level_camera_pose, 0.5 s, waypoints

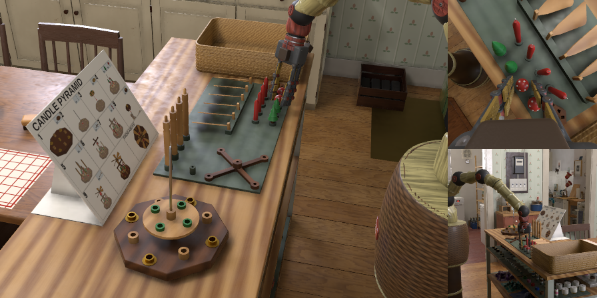R 198 856 1540, -19 96 -20, -70 1 71, 43. Base. Camera 907, 1 57 82, 100 -2 0
R549714635481596480430501571043 B500500500

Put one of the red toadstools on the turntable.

R549714635480596480430500571002
